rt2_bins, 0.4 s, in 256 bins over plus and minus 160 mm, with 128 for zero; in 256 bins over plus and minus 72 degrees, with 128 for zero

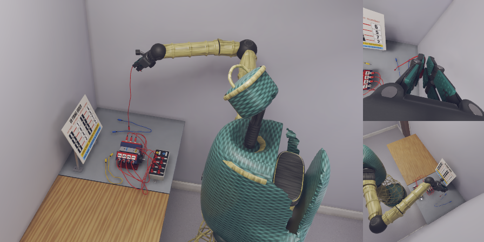R 793 -554 540, 66 -26 -70, -9 -96 27, 9. Base. Camera 56 934 1534, 21 -73 -65, -94 -34 8

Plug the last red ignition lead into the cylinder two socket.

0 128 128 128 128 128 128 255 128 128 128
